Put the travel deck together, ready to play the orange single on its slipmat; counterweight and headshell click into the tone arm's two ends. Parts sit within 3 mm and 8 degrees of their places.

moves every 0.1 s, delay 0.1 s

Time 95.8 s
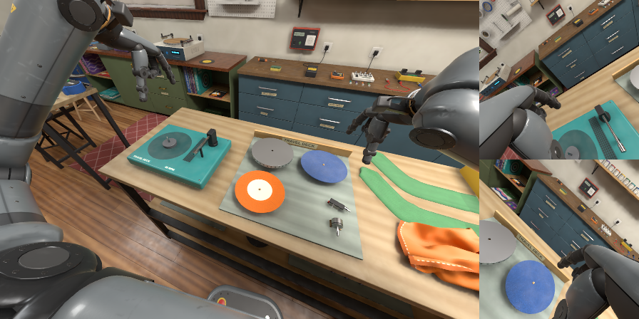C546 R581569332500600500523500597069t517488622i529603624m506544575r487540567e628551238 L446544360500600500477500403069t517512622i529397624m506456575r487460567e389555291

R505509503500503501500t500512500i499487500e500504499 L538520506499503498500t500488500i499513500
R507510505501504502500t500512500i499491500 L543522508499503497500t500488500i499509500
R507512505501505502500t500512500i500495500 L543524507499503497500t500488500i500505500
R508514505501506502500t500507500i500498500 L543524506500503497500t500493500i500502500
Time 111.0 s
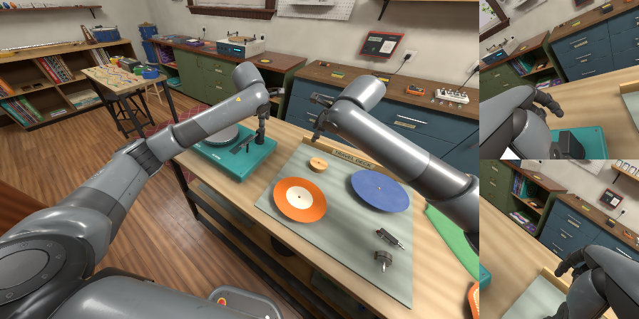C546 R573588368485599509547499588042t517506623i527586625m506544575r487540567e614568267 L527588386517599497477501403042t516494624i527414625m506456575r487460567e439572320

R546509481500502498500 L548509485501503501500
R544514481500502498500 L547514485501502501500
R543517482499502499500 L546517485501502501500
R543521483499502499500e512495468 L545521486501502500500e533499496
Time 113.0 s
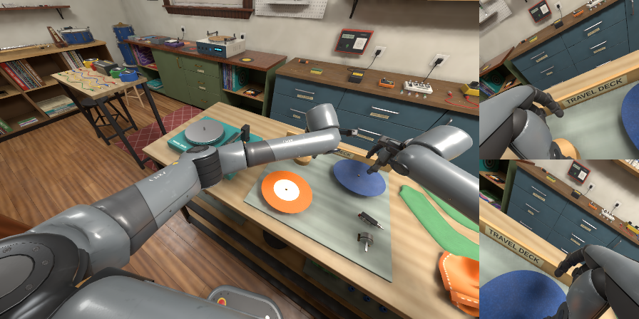C546 R621608349490599509553498584042t517506623i527586625m506544575r487540567e627566233 L577608370513599498468502405042t516494624i527414625m506456575r487460567e478572314

R498500502 B494500476
R497500504 L496502504500500500500
R497500504
L499501502
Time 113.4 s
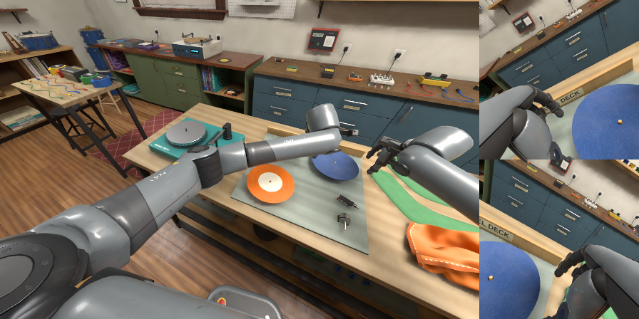C546 R621608349490599509553498585042t517506623i527586625m506544575r487540567e627566234 L577608370513599498468503405042t516494624i527414625m506456575r487460567e478572315

hold
hold
hold
hold
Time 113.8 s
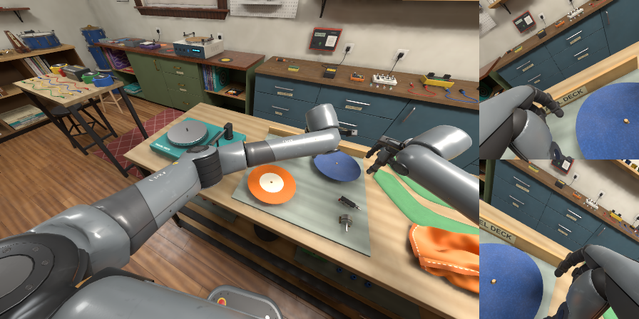C546 R621608349490599509553498585042t517506623i527586625m506544575r487540567e627566234 L576608370513599498468502405042t516494624i527414625m506456575r487460567e478572315

hold
R501508500 L499508500
R501517499 L499516499
R501523500499500500500 L499521499499500500500
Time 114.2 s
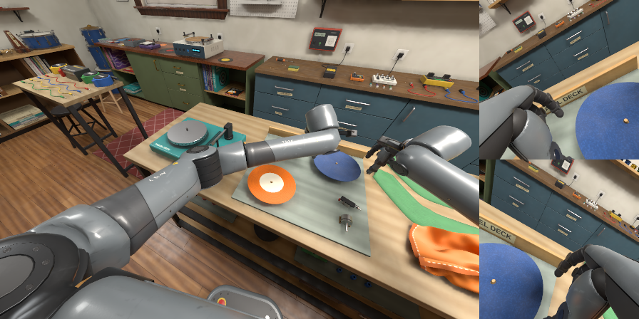C546 R621608349490599509553498585042t517506623i527586625m506544575r487540567e627567233 L576608370513599498468502405042t516494624i527414625m506456575r487460567e478573314

R501523501 L500522499
R499519501 L501518499
R498513501 L502512499500499500500
R497505501 L504506498
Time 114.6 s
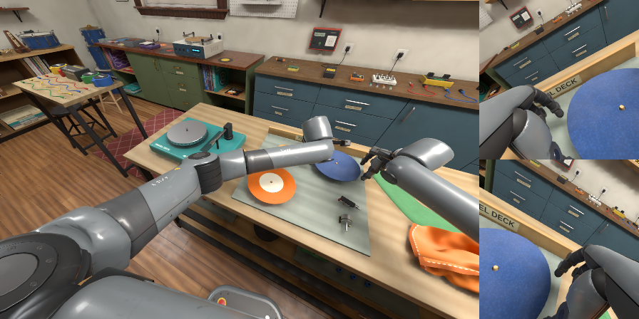C546 R621619349490599508553499585042t517506623i527586625m506544575r487540567e626571234 L576618370513599497468501405042t516494624i527414625m506456575r487460567e478576313

R495501502 L505502497
R494500503 L504499498
R494500503 L504499497
R496500502 L503500498
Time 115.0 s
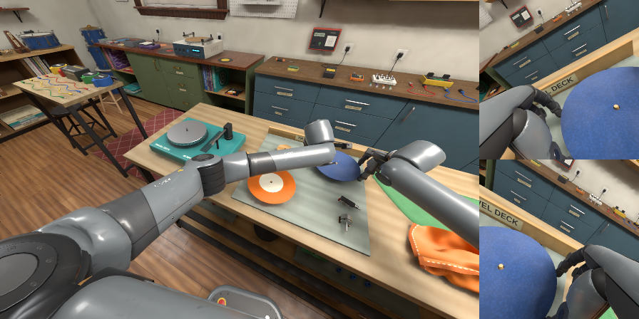C546 R619620350490599508553498585042t517506623i527586625m506544575r487540567e625573235 L578619369513599497469501405042t516494624i527414625m506456575r487460567e480577312

R497499501 L503500498i500502500m500500499
Lr500500499
Rt502501501 L502499498m500500498
L502498498
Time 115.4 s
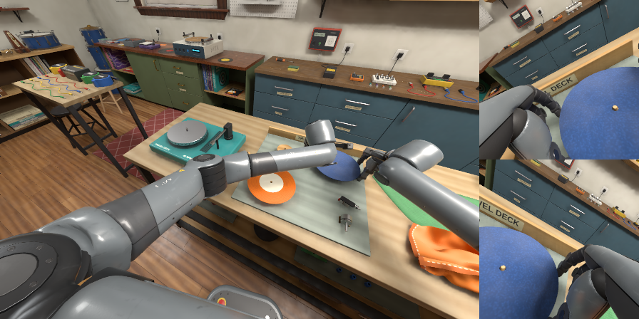C546 R619620350491599508554499584042t515506623i527586625m506544575r487540567e625573235 L578620369513599497469501405042t515494624i527414625m506456574r487460566e481577312

R497495501 L502494498
R497490501t502500500i500499500 L503490497
R497486501m500500499r500500499 L503486497
R495483501 L502482498
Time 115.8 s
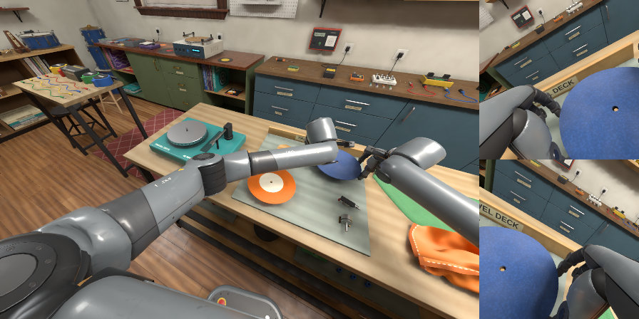C546 R619618351491599508554498584042t515506624i527586625m506544575r487540567e625572235 L578618369512599497470501405042t515494624i527414625m506456573r487460566e480576312

R489480505t502500500 L496479502
R481478510m500500499r500500499 L487478507
R469482517 L474481514e476495512
R459486523 L464486520e469497513
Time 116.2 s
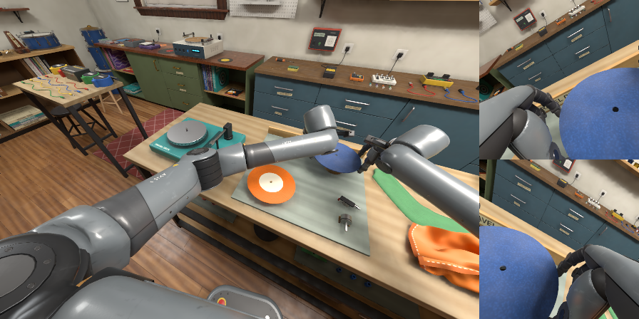C546 R614609353491599508554498584043t515505624i527586625m506544574r487540565e625570238 L574609372513599498470502405042t515494624i527414625m506456573r487460566e477574314

R454487526 L459488524
R453488527e485503538 L459489524
R455488526500500500500e482502539 L460488523
R456488525e479503538 L460488522500502500500
